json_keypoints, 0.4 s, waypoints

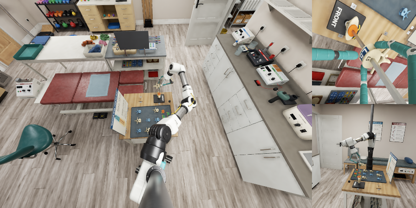R 207 -785 1084, 36 15 -92, 85 35 39, 44, tips 0 -18 168, 29 15 200, -30 17 201. Base. Head -69 61. Camera -7 -76 2031, 17 -44 -88, -94 -35 0
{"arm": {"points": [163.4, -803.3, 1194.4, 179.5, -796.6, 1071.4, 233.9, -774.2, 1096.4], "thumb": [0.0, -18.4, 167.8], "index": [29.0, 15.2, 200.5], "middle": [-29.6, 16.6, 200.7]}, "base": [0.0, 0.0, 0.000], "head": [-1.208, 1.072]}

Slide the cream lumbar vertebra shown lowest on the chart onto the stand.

{"arm": {"points": [163.0, -802.6, 1084.3, 185.8, -793.6, 964.3, 227.4, -776.4, 983.4], "thumb": [0.0, -18.4, 167.9], "index": [11.3, 13.9, 197.3], "middle": [-11.7, 14.3, 197.4]}, "base": [0.0, -0.1, 0.000]}
